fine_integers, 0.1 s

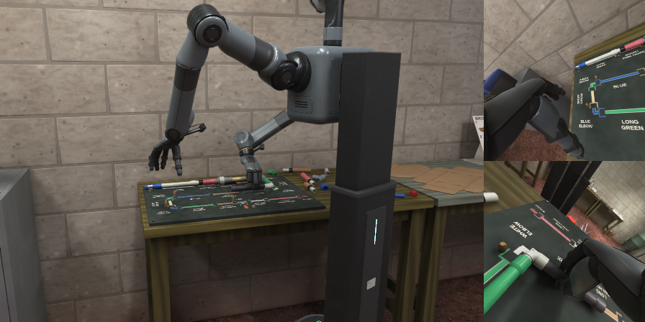R 417 28 31, 0 -1 -100, -94 33 0, 13, tips 17 28 123, 24 58 125, 6 57 124, -14 43 57. L 385 453 180, 0 1 -100, -99 -13 0, 96, tips 17 13 122, 29 -106 123, 6 -107 125, -18 -107 121. Base. Camera -895 1116 543, 77 -60 -23, -61 -79 0
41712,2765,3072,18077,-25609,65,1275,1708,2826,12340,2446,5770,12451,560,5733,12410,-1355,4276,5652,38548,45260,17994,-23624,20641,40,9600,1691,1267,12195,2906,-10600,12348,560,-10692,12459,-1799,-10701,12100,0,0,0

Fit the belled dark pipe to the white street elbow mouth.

41339,1962,3058,18068,-25586,61,0,2148,6018,11128,2344,4042,11731,560,4253,11628,-1344,4280,5644,38545,45246,18012,-23619,20637,40,9600,1690,1267,12195,2906,-10600,12348,560,-10692,12459,-1799,-10702,12099,3,0,9
